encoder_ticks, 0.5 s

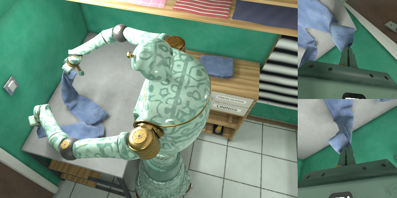R joints 84 21 -113 54 -115 48 -131, 669 -207 324, 51 2 -86, 23 96 15, 3. L joints 73 18 -87 54 74 -65 14, 661 164 320, 50 0 -87, 66 65 37, 3. Torso joints 577. Base. Camera -107 565 1501, 17 -51 -84, -96 -28 -2
3007,2287,766,2664,736,2599,557,3,2877,2254,1056,2665,2891,1313,2207,3,577,0,0,2048

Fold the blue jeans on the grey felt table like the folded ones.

3019,2299,767,2691,718,2607,574,0,2855,2262,1118,2688,2855,1277,2211,0,527,0,0,2048
